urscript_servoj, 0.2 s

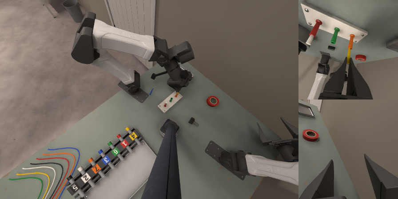R joints -57 -4 145 57 17 27, 273 -320 127, 75 60 -28, 60 -45 66, 75. L joints 49 -30 141 33 64 -28, 180 81 86, 2 -68 -73, 100 7 -3, 8. Camera -116 35 619, 28 23 -93, 62 -78 0
servoj([-0.9997, -0.0624, 2.5309, 1.0018, 0.3026, 0.4686]) # right
rq_move(0) # right
servoj([0.8473, -0.5292, 2.4682, 0.5794, 1.1230, -0.4920]) # left
rq_move(229) # left

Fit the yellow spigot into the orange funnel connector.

servoj([0.8444, -0.5391, 2.4910, 0.5564, 1.1140, -0.5132]) # left
rq_move(255) # left
